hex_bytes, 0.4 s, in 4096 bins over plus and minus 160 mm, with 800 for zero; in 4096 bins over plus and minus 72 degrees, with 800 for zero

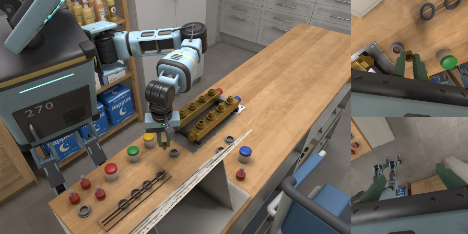R -647 419 370, 0 100 0, -80 0 -59, 110. L -60 681 657, 0 100 0, -100 0 -8, 17. Base. Camera 763, -2 65 76, 100 3 0

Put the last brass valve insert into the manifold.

8008008008008008000005E34DC6FD8078008D1FFE800800800
